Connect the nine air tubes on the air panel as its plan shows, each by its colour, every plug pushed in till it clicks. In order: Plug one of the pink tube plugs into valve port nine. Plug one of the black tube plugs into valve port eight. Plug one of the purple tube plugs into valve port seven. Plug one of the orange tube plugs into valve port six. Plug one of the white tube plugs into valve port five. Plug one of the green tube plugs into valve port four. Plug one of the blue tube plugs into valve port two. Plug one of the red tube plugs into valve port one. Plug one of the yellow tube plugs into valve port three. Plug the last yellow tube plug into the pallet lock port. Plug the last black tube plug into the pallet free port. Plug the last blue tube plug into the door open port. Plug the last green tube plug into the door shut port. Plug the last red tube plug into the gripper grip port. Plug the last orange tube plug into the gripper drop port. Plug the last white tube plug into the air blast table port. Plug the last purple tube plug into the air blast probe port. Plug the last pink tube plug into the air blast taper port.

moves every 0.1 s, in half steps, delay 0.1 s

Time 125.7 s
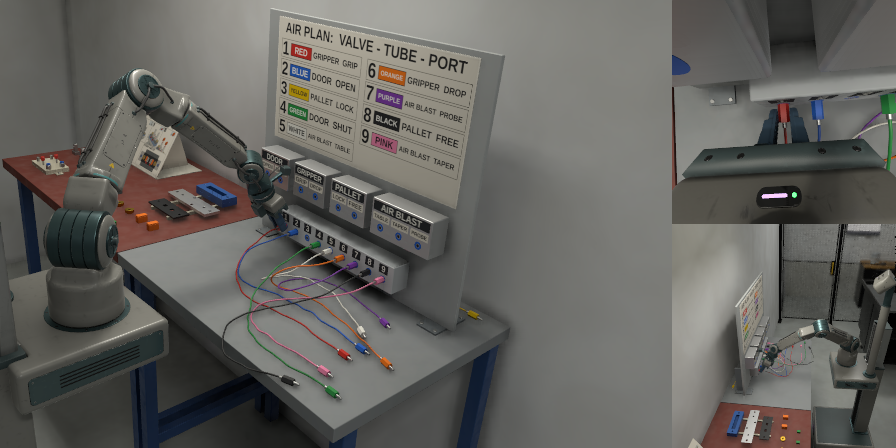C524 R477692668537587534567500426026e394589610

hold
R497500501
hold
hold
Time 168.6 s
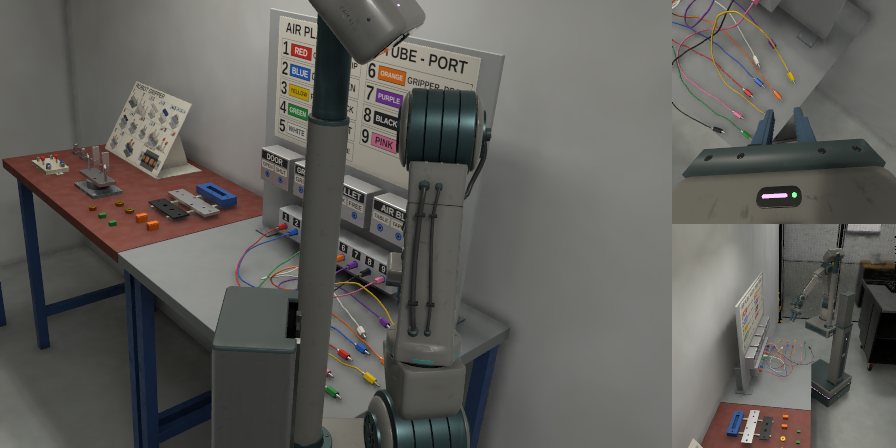C524 R550662525504589546600500491028e534551433

B461502437
R501500498 B456503429
B453503424
B450504419
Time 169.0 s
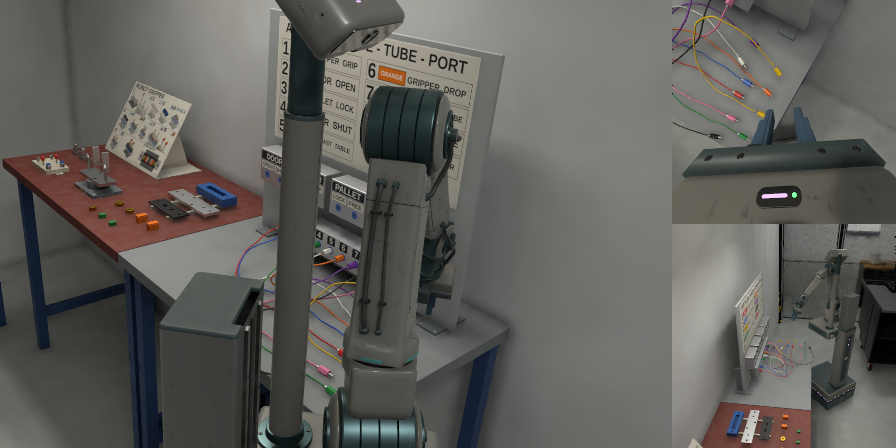C524 R554662519512589545597500475028e523551432

B448504417
B447504414
B447504415
B448504416
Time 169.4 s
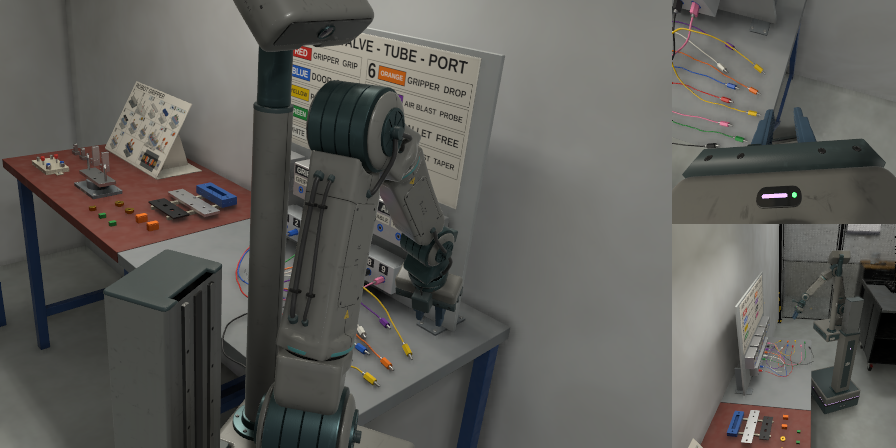C524 R559662510522589541588500453028e507551433

B449504419
B452504424
B456503430
B462503439
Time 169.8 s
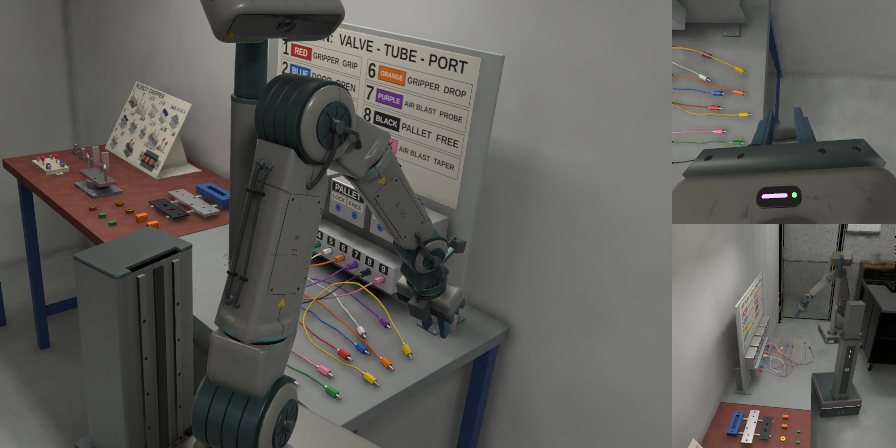C524 R560662501530589535575500434028e493551437

B467502448
B473502457
R500500500 B479501469
B487501479
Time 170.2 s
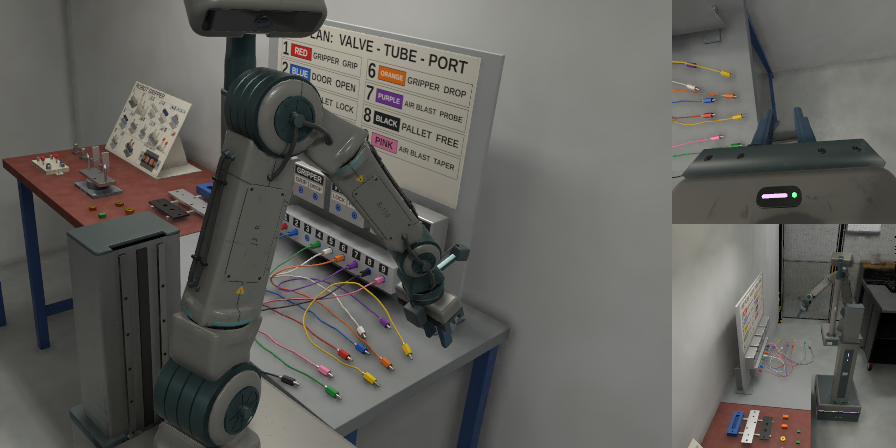C524 R560662494536589530564500423028e484551442

R500500500 B493501490
R500500500 B495501496
B490501499
B480501500
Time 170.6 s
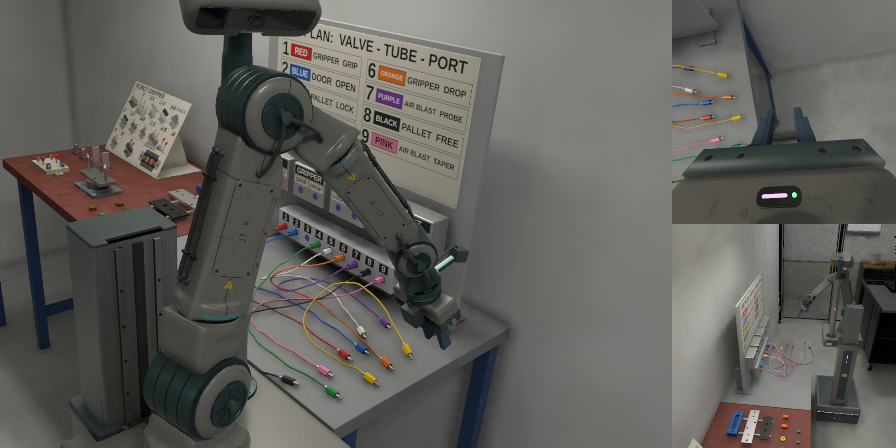C524 R560662493537589528561500421028e481551444

B470501501
B460500504
B452500505
B444500504
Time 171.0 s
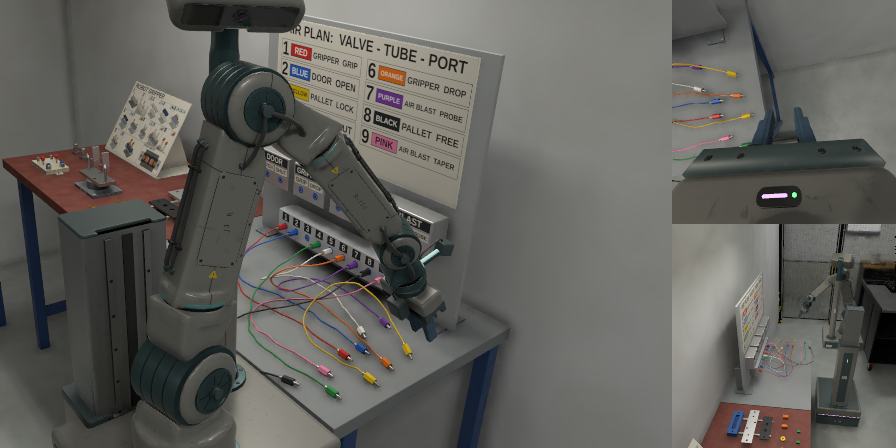C524 R553662500537589528560500420028e474551452

B438500503
B433500504
B429500504
B427500503
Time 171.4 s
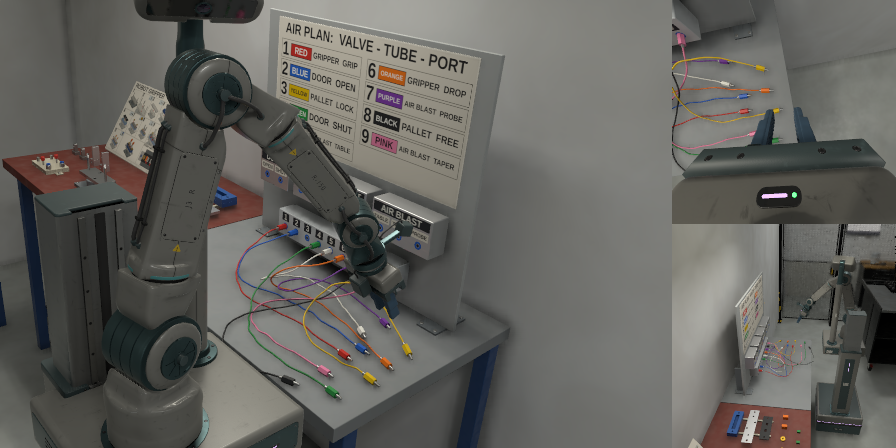C524 R537662519537589528560500420028e458551470

B425499503
B425499503
B425499503
B428499501
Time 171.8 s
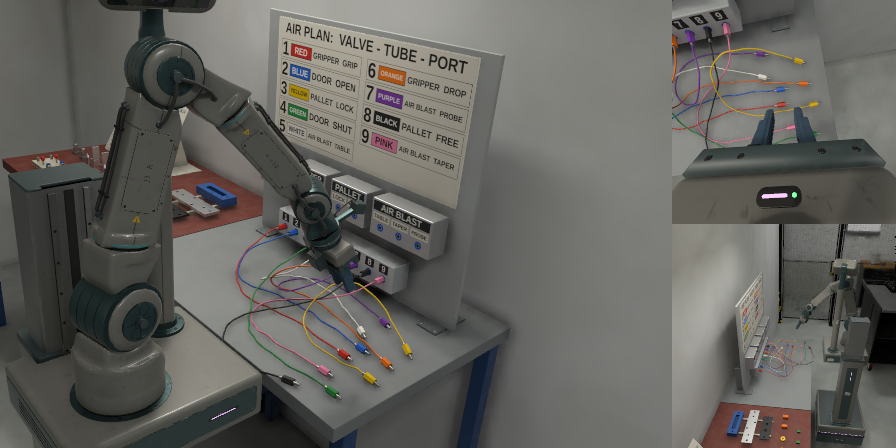C524 R516662541537589528561500421028e437551492

B432499501
B437499500
B443500499
B450500498
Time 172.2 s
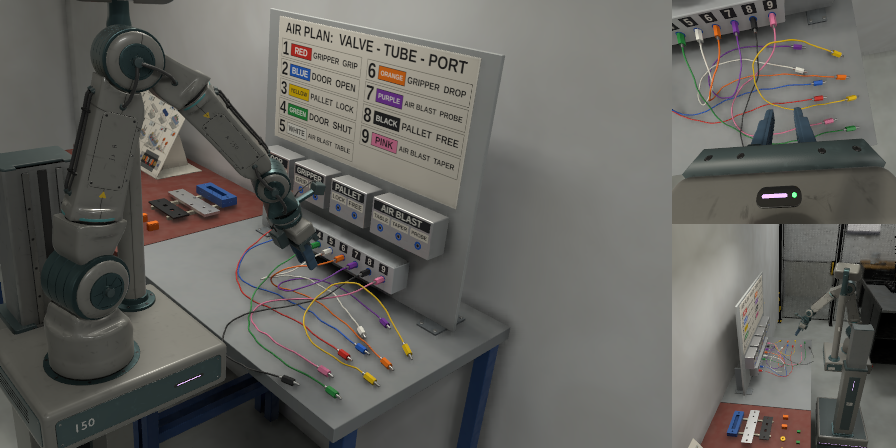C524 R497662562537589528561500421028e418551512

B458500499
B467500500
B476500500
B486500500
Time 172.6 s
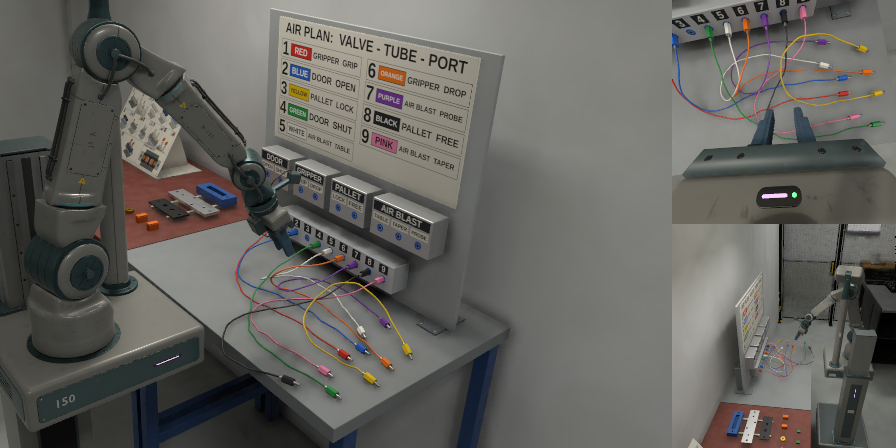C524 R485662575537589528561500421028e406551525

hold
hold
hold
hold
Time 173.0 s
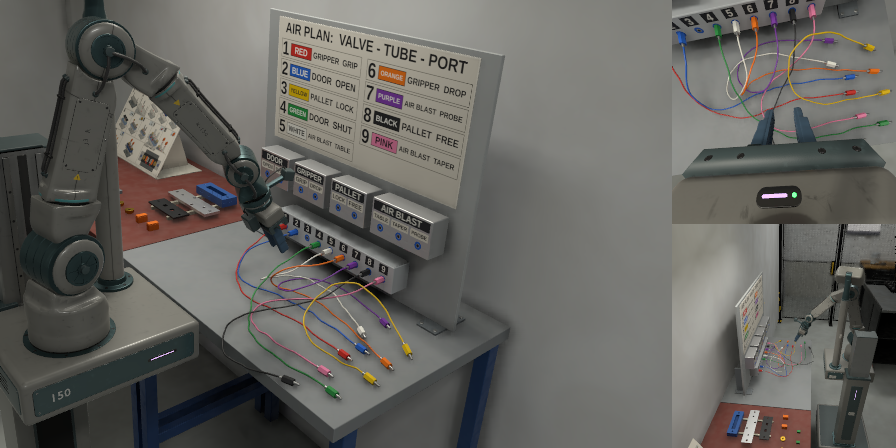C524 R482662578536589528561500421028e404551528

hold
R517502495500502500503 B500500500
R535506491500504500500
R558512484500514500500
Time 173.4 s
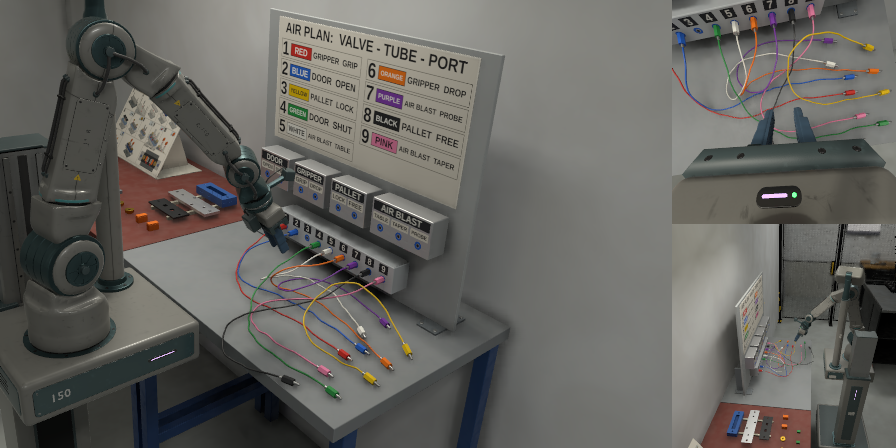C524 R483662577537589528561500420031e404551528

R570514480500524500500
R576514478501532498500
R571512478499536497500
R569512478499540497500
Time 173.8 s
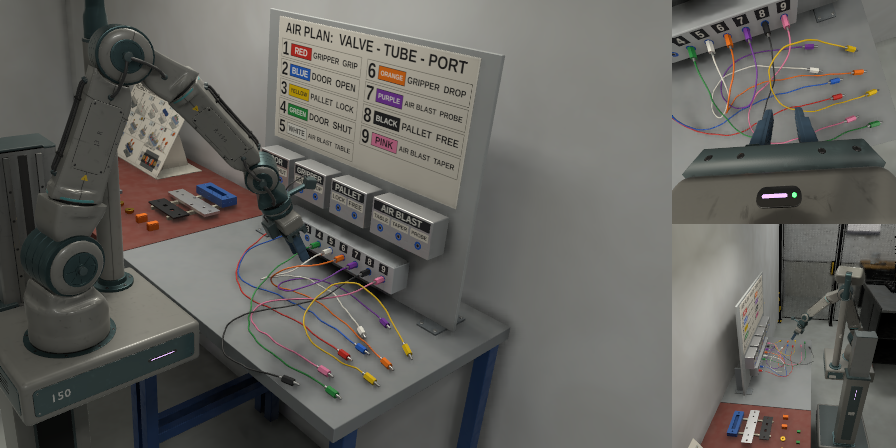C524 R496665574540589523549500413031e411554534

R567512479499540497500
R567512479501540498500
R567512479501538498500
R567512477501538498500
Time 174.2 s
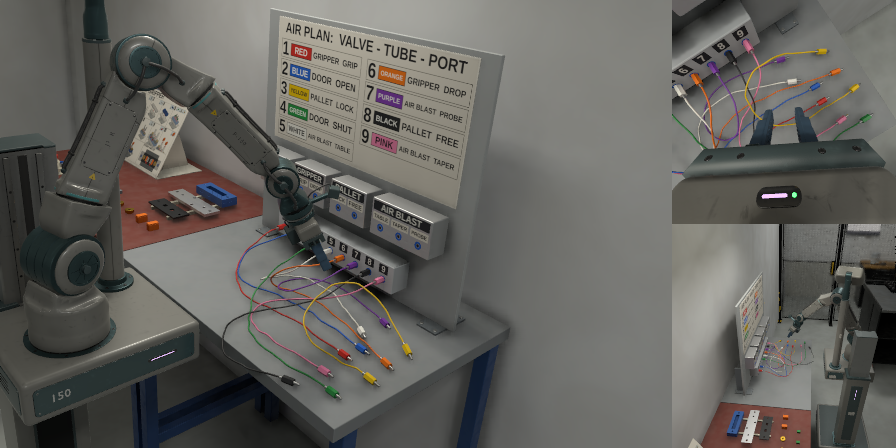C524 R510668569546588510523500403031e416560546

R567514479499540497500
R567514479499540497500e526556571
R564516480499538497500e529560567
R563518477501538498500
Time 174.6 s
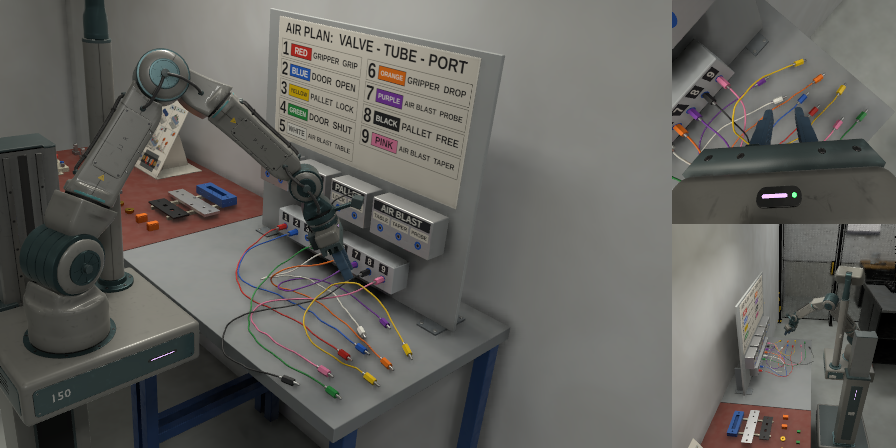C524 R523671565548588497496499400031e422569559

R563522477501540498500
R560524479499540497500
R560528481499538497500
R558530480499538497500
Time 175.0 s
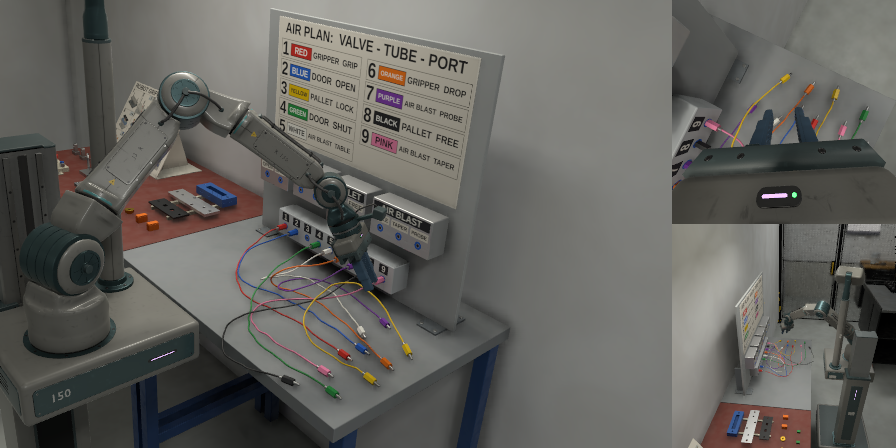C524 R536675560546587484469499405031e430583570

R556534479501538498500
R553538482501538498500
R548544483501538498500
R546552482499536497500
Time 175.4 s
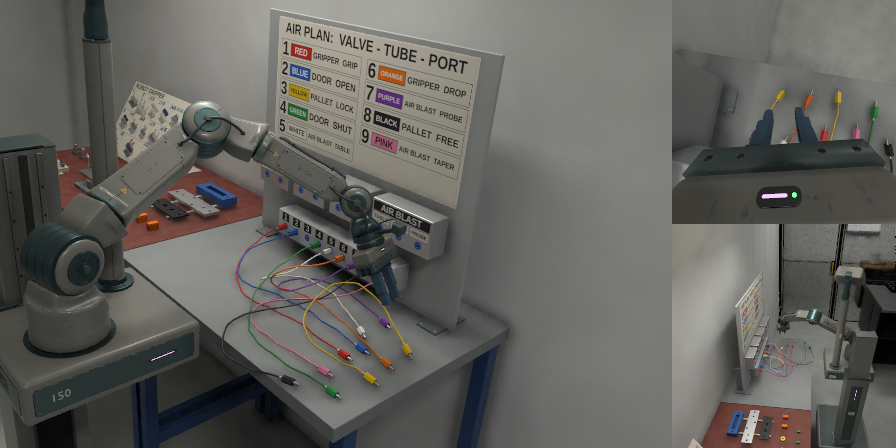C524 R547682557541587473445500417031e440599575

R546558484499532497500
R538560488501522498500
R529558491501512498500
R517546493
